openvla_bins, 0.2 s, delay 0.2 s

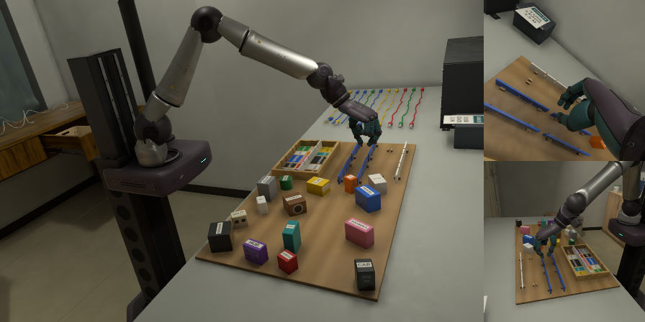R 367 -61 1083, 18 91 38, 86 4 -51, 12, tips 15 34 124, 24 60 125, 6 61 126, -10 40 66, -21 39 60. Base. Camera 1300, -17 -90 -40

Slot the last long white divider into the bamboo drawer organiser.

147 132 122 129 127 130 31 128 128 128 128 128 128 128 128 128 128 128 128 128 128 128 128 128 128
